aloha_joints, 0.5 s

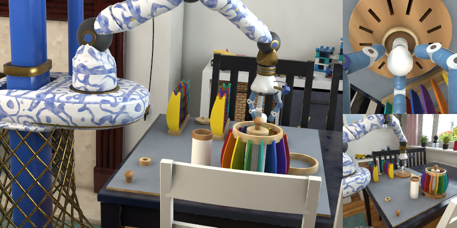R joints 3 55 28 80 -29 52 -166, 593 144 91, 0 1 -100, -94 -33 0, 44, tips 0 -30 147, 26 15 146, -26 15 146. Torso joints 523. Base. Camera 632 -1666 640, -18 94 -29, 98 20 4
[0.045, 0.957, 0.494, 1.402, -0.501, 0.905, -2.901, 0.31, 0.000, -0.030, 0.147, 0.026, 0.015, 0.146, -0.026, 0.015, 0.146, 0.523, 0.000, 0.000, 0.000]

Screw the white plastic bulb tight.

[0.046, 0.954, 0.493, 1.405, -0.499, 0.904, -2.896, 0.23, 0.000, -0.023, 0.147, 0.020, 0.011, 0.146, -0.022, 0.012, 0.146, 0.523, 0.000, 0.000, 0.000]
